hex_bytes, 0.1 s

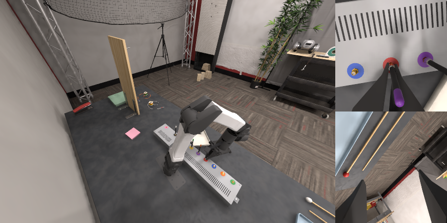R 600 479 -34, 59 67 45, -15 -46 87, 75. L 213 596 323, -28 95 -11, -38 -1 92, 8. Camera 656, 0 64 77, 100 0 0

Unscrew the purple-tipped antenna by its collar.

8008008008008008000008028088008A37EB60DFFF
